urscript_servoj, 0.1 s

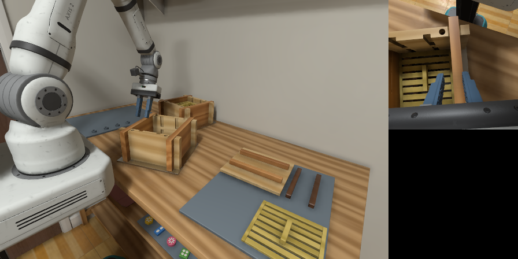R joints -19 25 121 -3 60 -4, 392 101 156, -39 -18 -90, -42 91 0, 29. Torso joints 546. Base. Camera -15 -554 413, 68 62 -39, 68 -73 2
servoj([-0.3234, 0.4397, 2.1070, -0.0544, 1.0420, -0.0756])
rq_move(187)
set_torso([0.546])
set_base([0.000, 0.000, 0.0000])

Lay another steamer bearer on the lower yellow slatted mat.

servoj([-0.2146, 0.3929, 2.0670, -0.0931, 1.1159, -0.1461])
rq_move(215)
